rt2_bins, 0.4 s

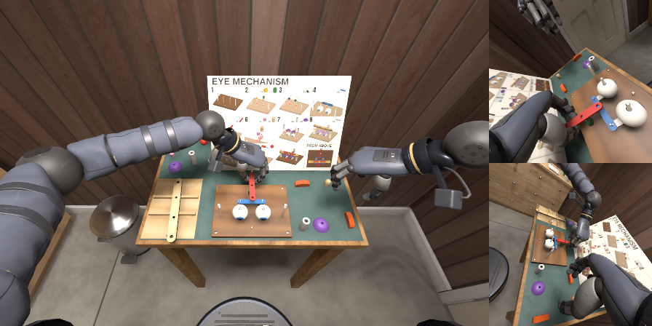R 388 -249 1034, 0 0 -100, 50 87 0, 51, tips 15 14 124, 23 79 125, 7 80 125, -10 40 66, -21 40 59. L 496 -21 922, 0 0 -100, 0 100 0, 11, tips 15 -34 124, 24 -61 125, 6 -60 125, -10 -42 56, -22 -42 51. Base. Head 0 52. Camera 125 0 1472, 61 0 -79, 0 -100 0

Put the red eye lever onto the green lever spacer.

0 128 128 128 128 128 128 120 128 128 128 128 128 128 128 128 128 128 128 128 128 128 128 128 129 124 128 128 126 255 128 128 128 128 128 128 128 128 128 128 128 128 128 128 128 128 128 128 128 128
